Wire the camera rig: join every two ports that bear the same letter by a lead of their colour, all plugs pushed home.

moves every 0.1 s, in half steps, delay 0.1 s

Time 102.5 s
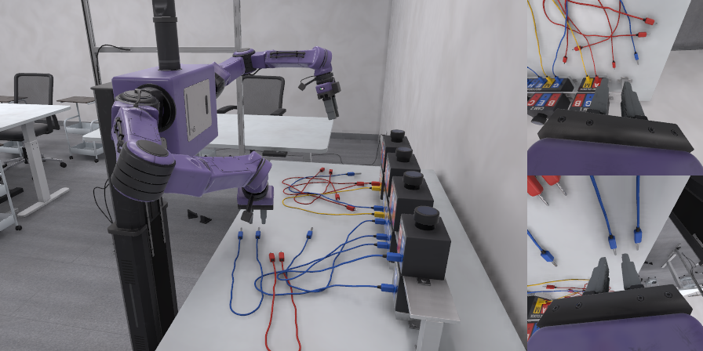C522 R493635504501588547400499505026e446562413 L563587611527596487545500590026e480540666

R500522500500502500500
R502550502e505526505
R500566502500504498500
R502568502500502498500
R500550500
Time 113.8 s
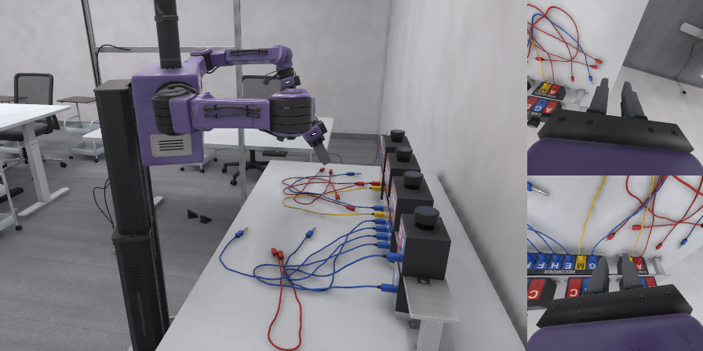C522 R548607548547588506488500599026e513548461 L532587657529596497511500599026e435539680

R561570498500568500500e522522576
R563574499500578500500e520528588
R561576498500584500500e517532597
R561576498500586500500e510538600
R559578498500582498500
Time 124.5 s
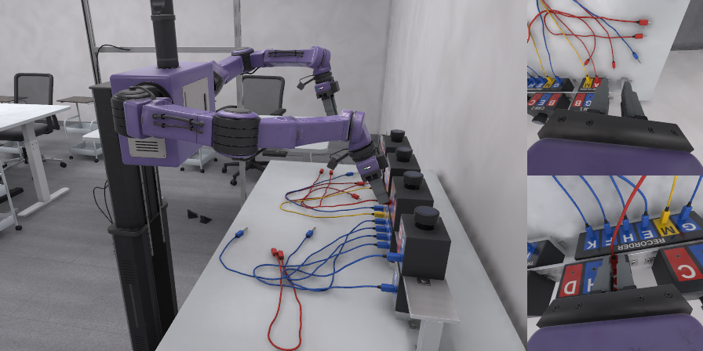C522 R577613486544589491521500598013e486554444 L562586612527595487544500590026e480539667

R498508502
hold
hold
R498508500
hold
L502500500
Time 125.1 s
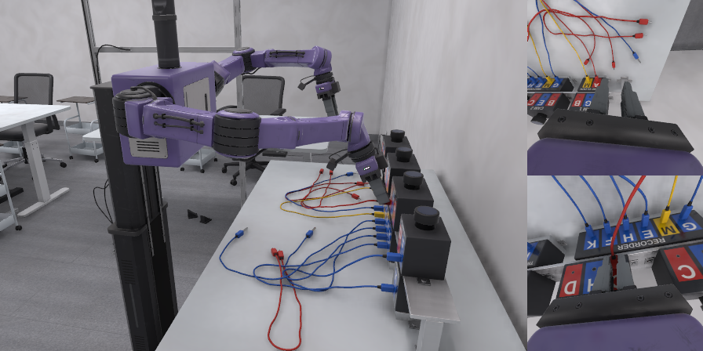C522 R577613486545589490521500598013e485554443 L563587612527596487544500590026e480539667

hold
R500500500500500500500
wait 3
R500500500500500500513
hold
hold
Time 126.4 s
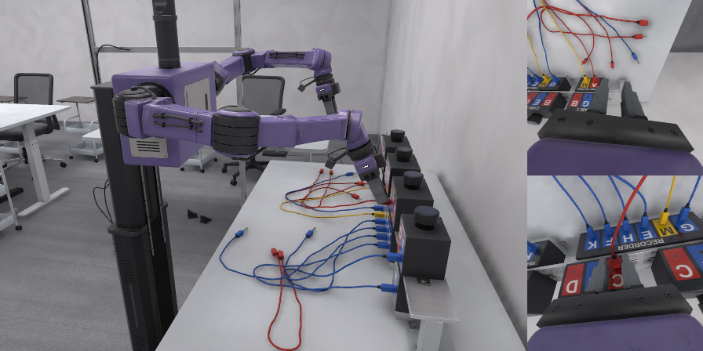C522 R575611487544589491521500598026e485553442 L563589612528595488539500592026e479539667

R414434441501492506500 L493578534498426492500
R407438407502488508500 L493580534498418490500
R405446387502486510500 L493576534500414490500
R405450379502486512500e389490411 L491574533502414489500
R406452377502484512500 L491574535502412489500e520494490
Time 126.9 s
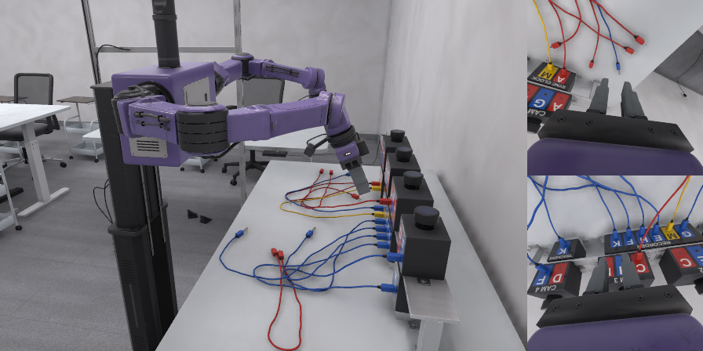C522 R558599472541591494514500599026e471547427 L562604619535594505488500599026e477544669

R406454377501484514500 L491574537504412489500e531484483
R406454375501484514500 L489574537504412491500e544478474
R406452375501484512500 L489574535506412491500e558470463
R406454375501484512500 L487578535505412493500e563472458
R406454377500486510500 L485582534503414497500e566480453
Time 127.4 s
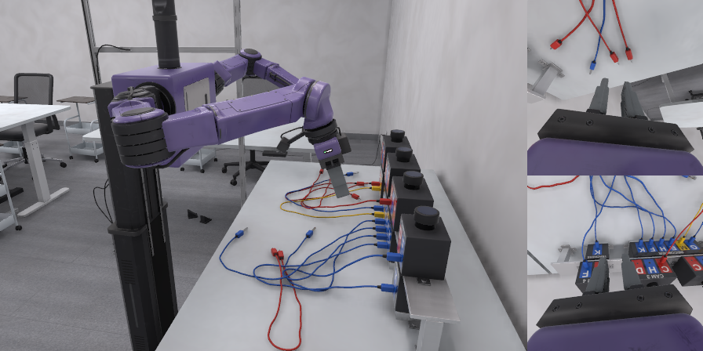C522 R540589447534594499503499600026e448547413 L560620627531591528432500574026e484540665

R412466386500488510500 L485582534502420498500
R427490407500490508500 L486576530505434497500
R449510433 L490562522509454494500
R471516461 L494538511507474496500
hold
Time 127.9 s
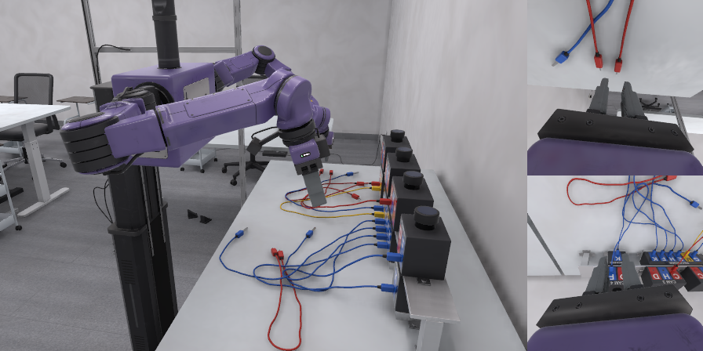C522 R525585428529596502496499600026e429548409 L557635633516589543406500534026e497538655

R495504495
hold
hold
L500500500
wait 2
R502500500
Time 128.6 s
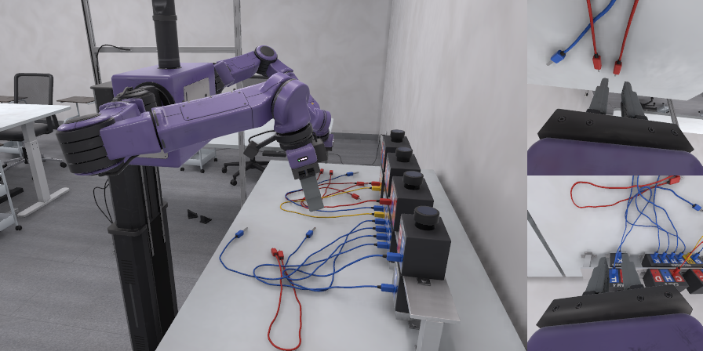C522 R524586427529596502496499600026e427548409 L557636633515588545405500531026e499538653

L500500500
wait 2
L500526498
L498550498
L498566500
L498562500
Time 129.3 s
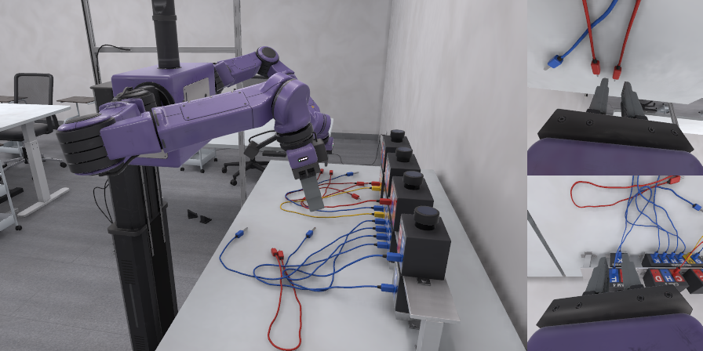C522 R524586426529596502496499600026e427548409 L557641633515588545405500531026e500539652

L500544500500502500500e514520489
L500522500500502500474
hold
hold
hold
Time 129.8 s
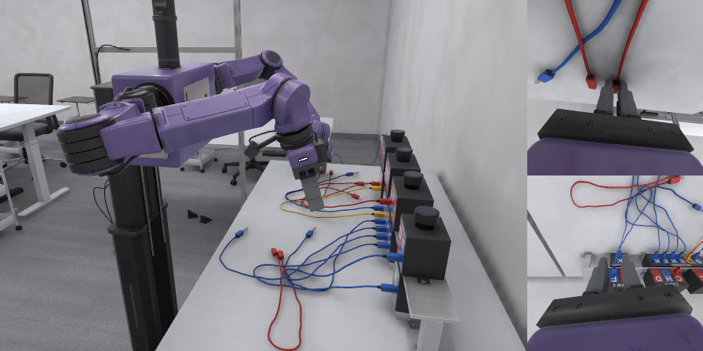C522 R524586426529596502496499600026e427548409 L557648633515588545405500532013e503542649

L500496500
L500472498498502500500
L500440492498506500500
L505406466493520504500e463468530
L510384439489534504500e460464531
L514374413487548507500e468466521
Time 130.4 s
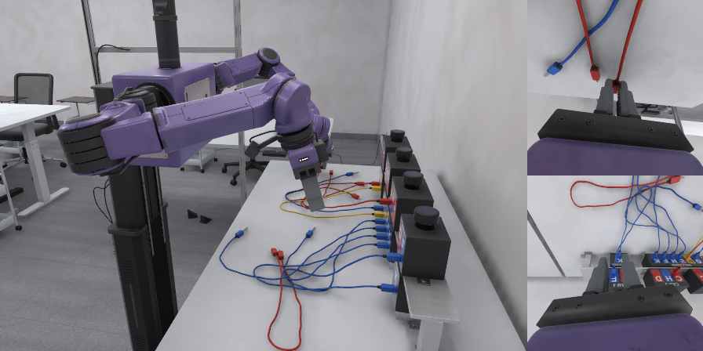C522 R524586427529596502496499600026e427548409 L557640631516589543407500536013e500539652

L519374398491556506500e481464506
L522386383497562503500
L526402370500566500500
L529424355505570495500e536460447
R500500500 L531444346508572490500e547466433
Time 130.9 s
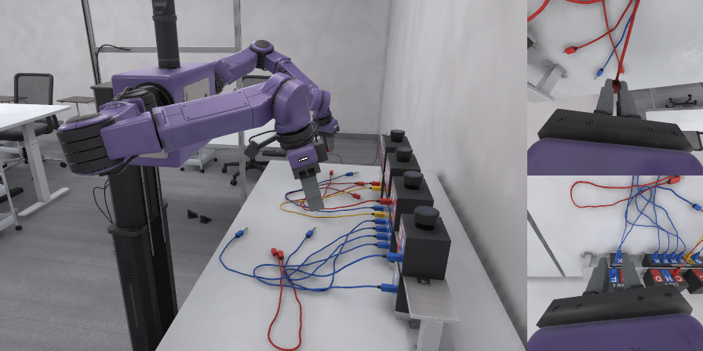C522 R524586427529596502496500600026e427548409 L561616610527592529427500568013e497531653

L531468336508572488500e554478425
L530484332504572491500e555488421
L529494328501572494500e554498417
L529498328499572496500e550506416
L527498327498568498500e547512412
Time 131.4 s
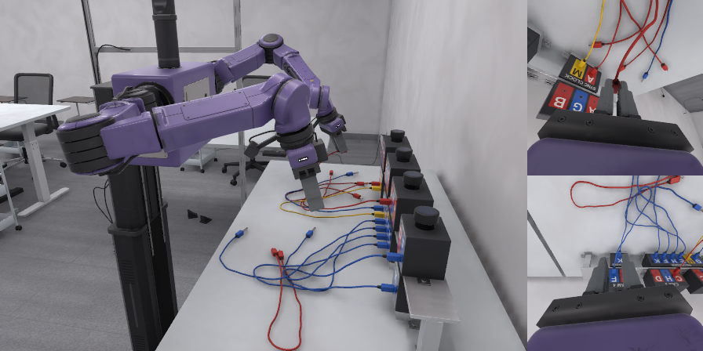C522 R524586427529596502496500600026e427548409 L567609578544588515469499595013e507526637

L527498329498564498500e544518409
L535504337498558500500e542526407
L547514355498550498500e540540408
L558526396498536498500
L560532436
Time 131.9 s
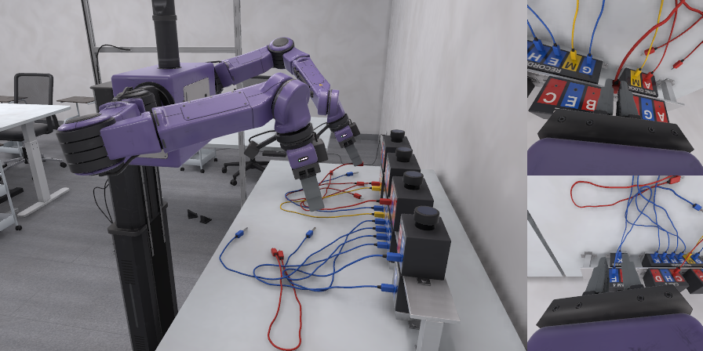C522 R524586427529596502496500600026e427548409 L573608547547588497509499600013e516530618

L545526472
hold
hold
L502502502500500500500
hold
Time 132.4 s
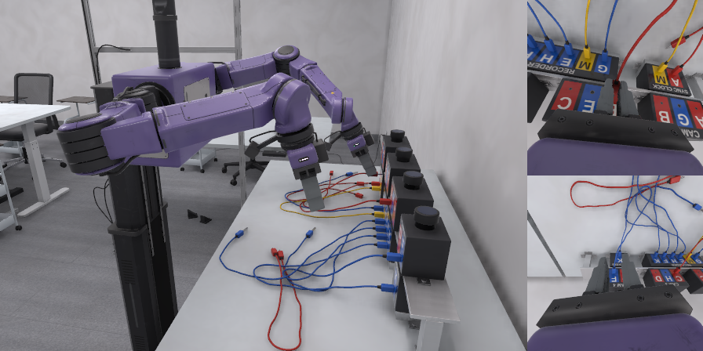C522 R524586427529596502496500600026e427548409 L582613536546588490521500598013e519535611

hold
hold
L500500502
hold
hold
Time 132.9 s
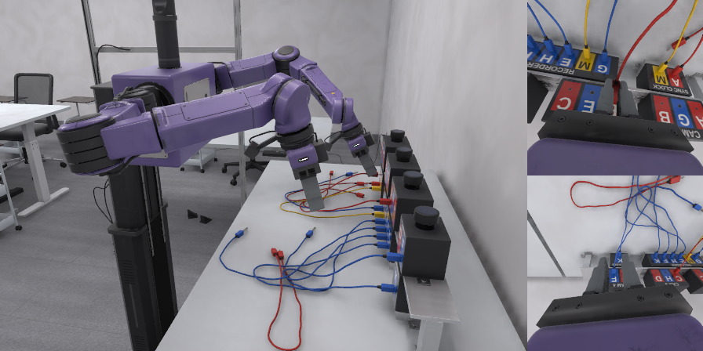C522 R524586427529596502496499600026e427548409 L582613536546588490521500598013e519535611

hold
hold
hold
hold
hold
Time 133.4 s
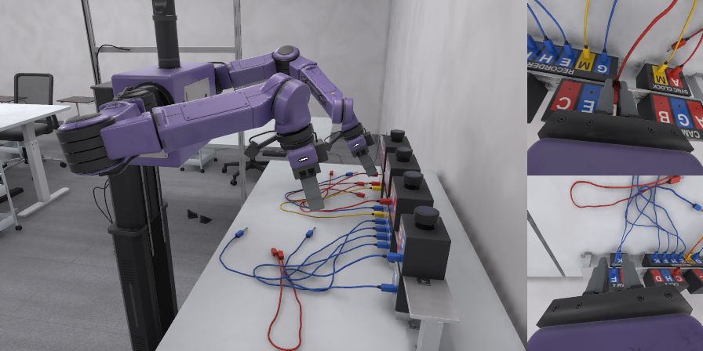C522 R524586427529596502496499600026e427548409 L582613536546588490521500598013e519535611

L502500500
L505500497
L511500496500502500500
L513500495
L514500497
L514500497
L516498497
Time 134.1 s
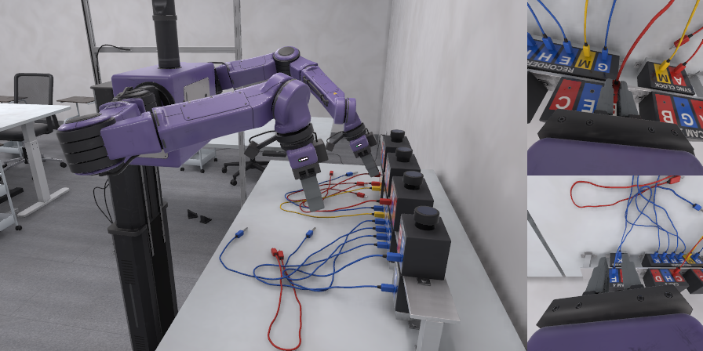C522 R524586427529596502496499600026e427548409 L584613535546588490522500598013e520536610

L518498496
L519500494
L519500494
L517500494
L519500494
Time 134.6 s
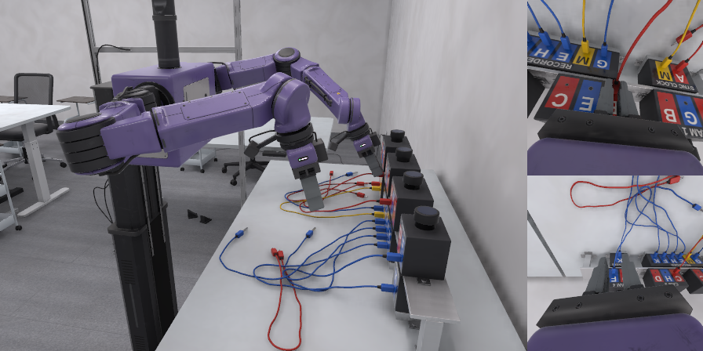C522 R524586427529596502496500600026e427548409 L586613535546588490521500598013e520537608

L523500493
L525500493
L525500493
L529500492
L535500491e502512491
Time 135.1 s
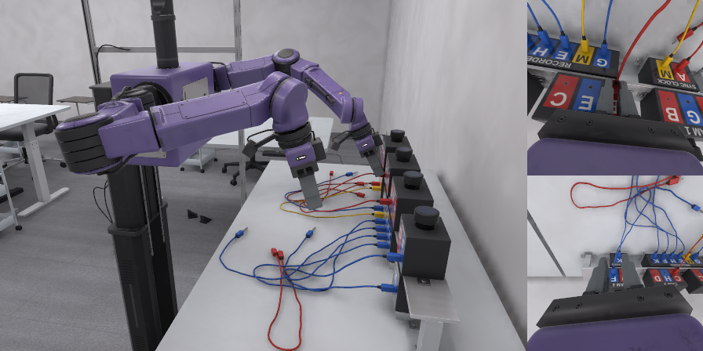C522 R523586427529596501496500600026e427548409 L587613535545589491522499598013e520538606

R509506496500500502500 L539500490e504514489
L509508496500500500500e500498500
hold
hold
hold
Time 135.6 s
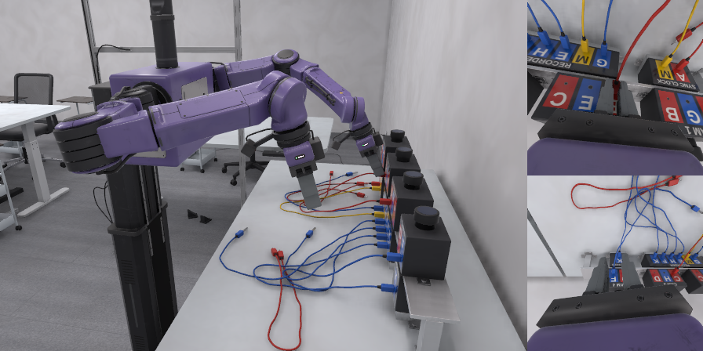C522 R523586427529596501496500600026e427548409 L587613535544589491522499598013e520538606

hold
hold
L503508497
L498508498
hold
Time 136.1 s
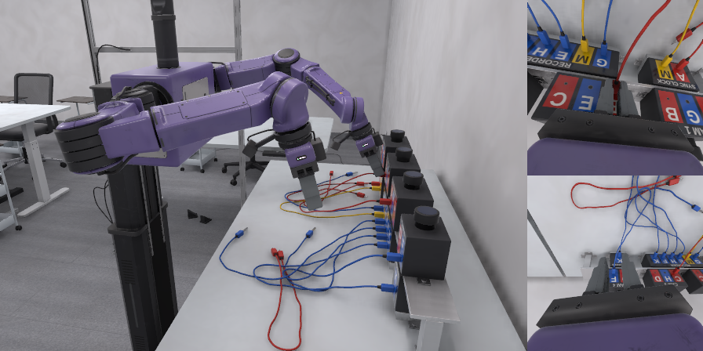C522 R523586427528596501496500600026e427548409 L587613535544589491522499598013e520538606

R504502499
hold
hold
R502500500 L500500500500500500500
hold
hold
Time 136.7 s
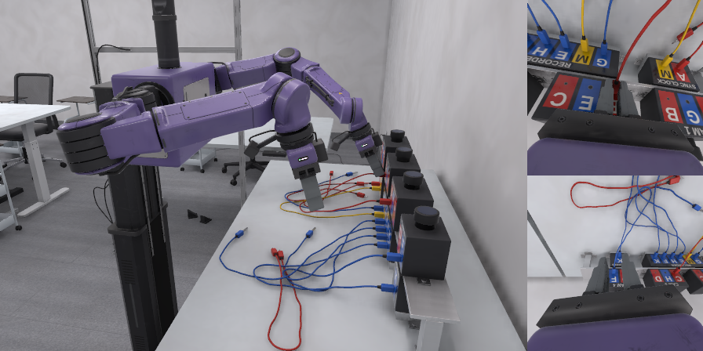C522 R524586427528596502496500600026e427548409 L587613535545589491522499598013e520537607

hold
hold
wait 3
L500500500500500500513
hold
hold
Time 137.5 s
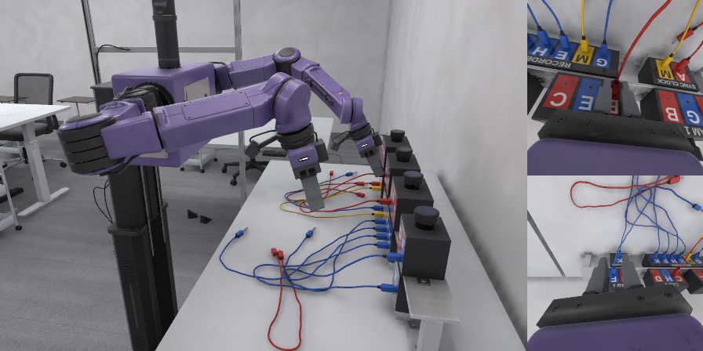C522 R524586427528596502496499600026e427548409 L587613535545589491522499598026e520537607

hold
L496496501
L480482504501500504500
L466470513501504504500
L459476539500512502500
L462498569500524500500e481494594
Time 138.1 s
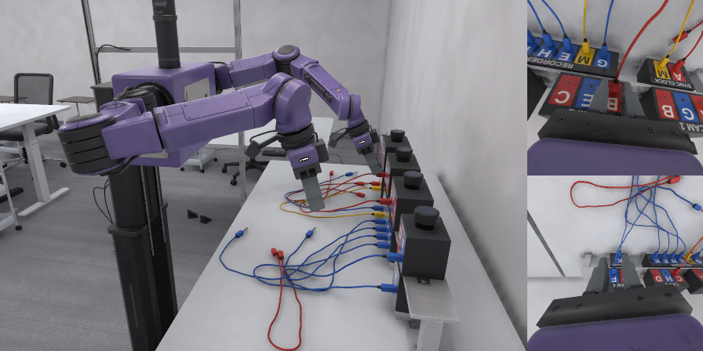C522 R524586427528596502496499600026e427548409 L584610536544589491523499597026e519535609

L475532595498534500500e477520615
L488560609498542500500e474542618
L498578615498546500500e469556613
L500584616498548500500e465562604
L500582615498546500500e460558592
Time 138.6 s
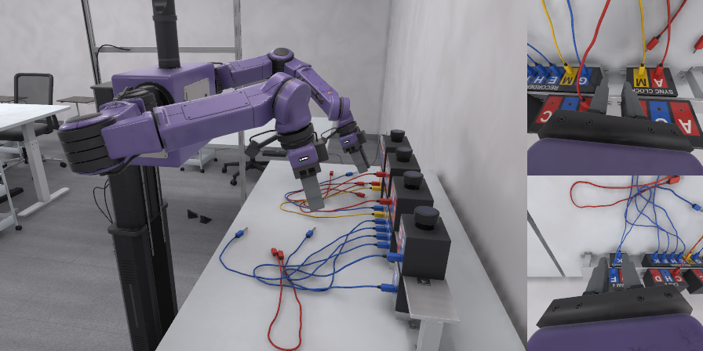C522 R524586427528596502496499600026e427548409 L581619555540589479547500588026e515538629

L500580606498542500500e461552576
L499578582500532500500e473550549
L499570555500520500500e485536526
L500548529e496526509
L501524512500504498500e498510502
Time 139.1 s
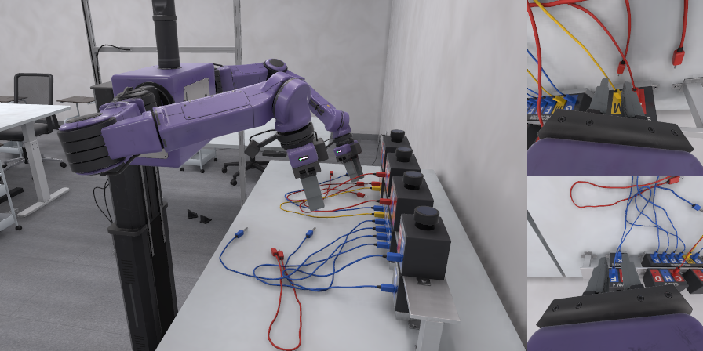C522 R524586427528596502496500600026e428548409 L581635573534589469566501575026e508549644

Le498504502
hold
hold
L500502498500500500493
L501512485
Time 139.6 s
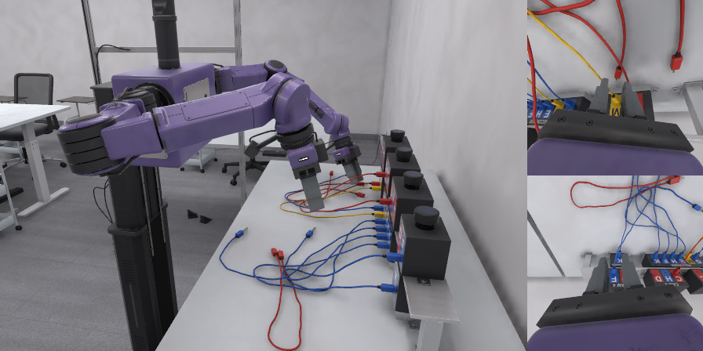C522 R524586427528596502496500600026e428548409 L581636574534589468567501574023e508550644

L500524471
L500538471
L501542484
L507534503
L511520514
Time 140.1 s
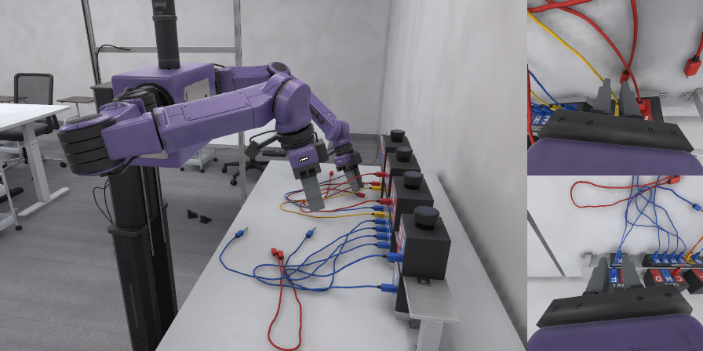C522 R524586426528596502496499600026e428548409 L581642570534589468567501574019e511552640

L514514519
L514514516
L511520512
L505524505
L503522503
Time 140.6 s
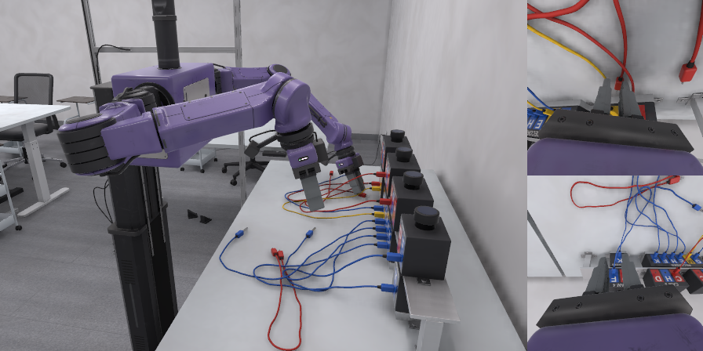C522 R524586427528596502496500600026e428548409 L583645573534588468567501574019e511554639

L501522504502500502482
R506502501500500500500
hold
R506502501
hold
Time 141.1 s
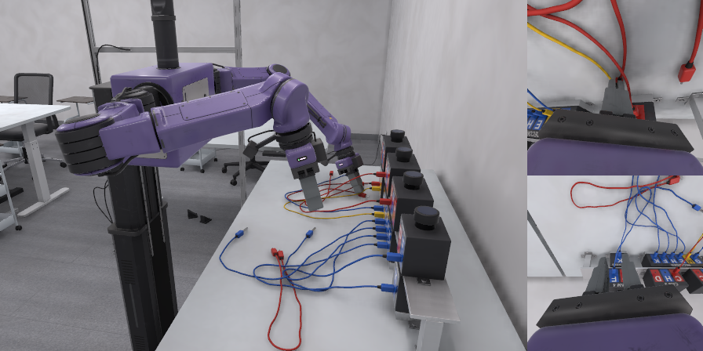C522 R523586427529596502496499600026e427548409 L583645573535588468567500574002e511554639

hold
hold
L500520502500502502518
hold
hold
hold
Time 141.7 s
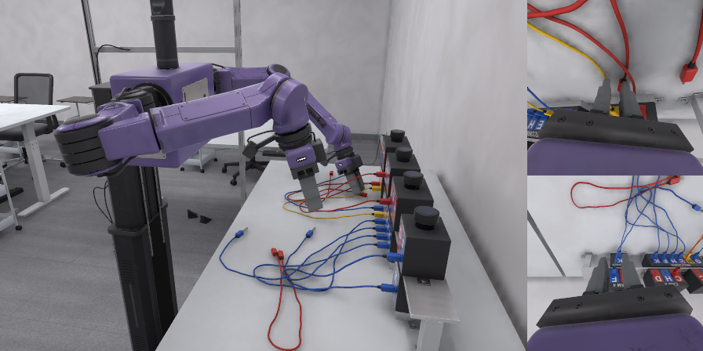C522 R523586426529596502496499600026e427548409 L583645572535588468568500574020e511554639

L505516505
L505498505
L505472505e492488512
L505440505e490478521
L502412500e486466521
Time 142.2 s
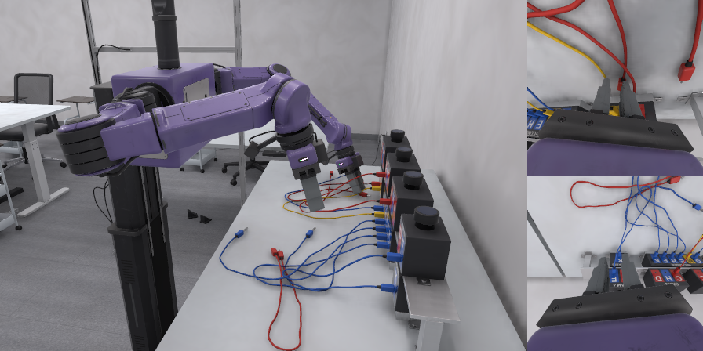C522 R524586426529596502496499600026e427548409 L583645573534589468568500574020e511554640

L500412498e488470519
L498428498
L500456498
hold
hold
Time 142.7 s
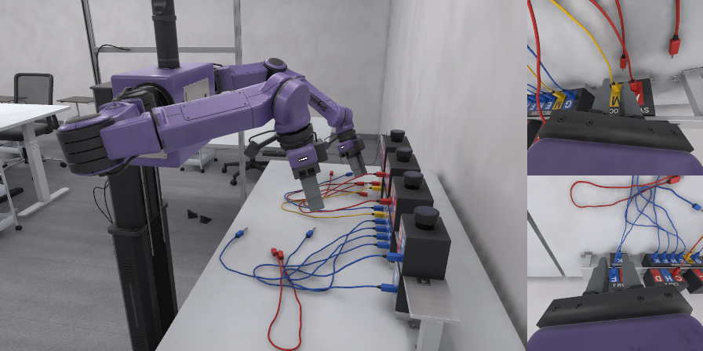C522 R524586427529596502496499600026e427548409 L583629573534589468568500574020e508548644

hold
hold
hold
hold
R501514526500494498500 L493480516500496502506
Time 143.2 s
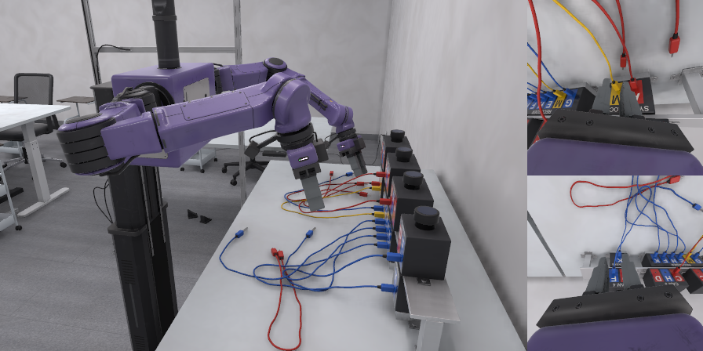C522 R524586427529596502496499600026e427548409 L583629573534589468568500574020e508548644

R505528554500486498500 L483458534503494503500
R507548591501474496500 L469426558505488505500
R510562614501462494500 L459408576508484509500
R511572630502454491500 L453396588508480510500
R511578639504448489500 L450390592509478512500e431478562
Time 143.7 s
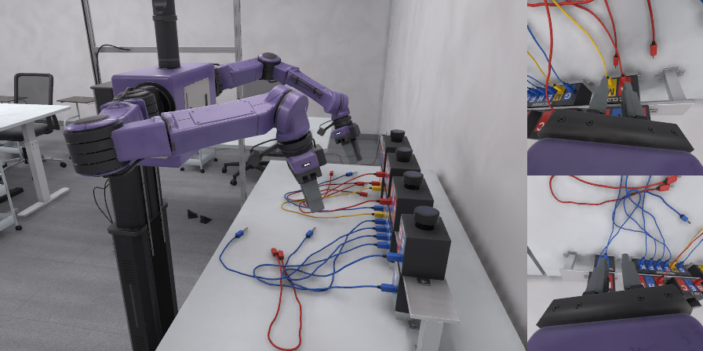C522 R526594441530595506481500598026e430549409 L579617582533590473563500578026e503544650

R512580643506444489500 L449388595509478514500
R512582645506442489500e558526512 L448386595509478514500
R512582645508440488500e566530515 L450386594507478515500
R510582645508440490500e574538521 L452394590507480513500
R510580643508440490500 L457424579506486511500
